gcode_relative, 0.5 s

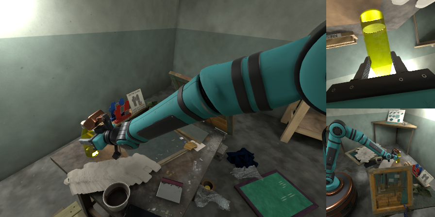R 962 159 100, 85 37 -36, -40 92 0, 52. Camera 395 325 569, 57 -64 -52, -72 -69 6

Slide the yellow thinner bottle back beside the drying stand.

G91 G1 X17.3 Y-55.7 Z7.7 A0.0 B0.0 C0.0 S45.5
